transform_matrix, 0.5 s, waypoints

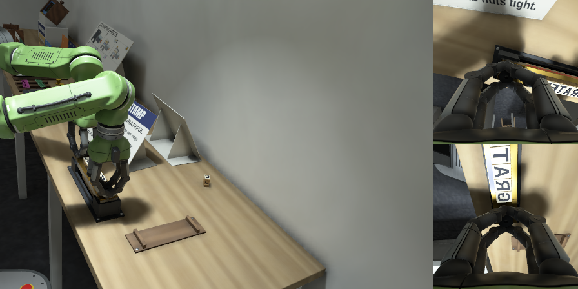R 412 -124 70, 0 0 -100, 94 35 0, 0, tips 20 -2 146, 18 4 146, -18 4 145, -18 -4 145. L 332 61 69, -1 0 -100, 59 -80 0, 0, tips 20 2 144, 18 -5 146, -18 -1 145, -18 6 146. Base. Camera 442 -907 600, 25 87 -43, 97 -19 18
right matrix: -0.352 0.936 0.000 0.412 0.936 0.352 -0.002 -0.124 -0.002 0.000 -1.000 0.070; gripper: 0.000; thumb: 0.020 -0.002 0.146; index: 0.018 0.004 0.146; middle: -0.018 0.004 0.145; ring: -0.018 -0.004 0.145
left matrix: 0.804 0.595 -0.007 0.332 0.595 -0.804 -0.001 0.061 -0.006 -0.003 -1.000 0.069; gripper: 0.000; thumb: 0.020 0.002 0.144; index: 0.018 -0.005 0.146; middle: -0.018 -0.001 0.145; ring: -0.018 0.006 0.146
base: 0.000 0.000 0.000

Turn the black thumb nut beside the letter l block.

right matrix: -0.356 0.934 -0.003 0.412 0.934 0.356 -0.002 -0.124 -0.001 -0.004 -1.000 0.071; thumb: 0.019 0.006 0.141; index: 0.018 -0.009 0.139; middle: -0.018 -0.006 0.140; ring: -0.018 0.006 0.140
left matrix: 0.848 -0.530 0.001 0.333 -0.530 -0.848 -0.001 0.061 0.001 0.000 -1.000 0.071; gripper: 0.001; thumb: 0.019 -0.008 0.139; index: 0.018 0.012 0.136; middle: -0.018 0.014 0.136; ring: -0.018 -0.013 0.136
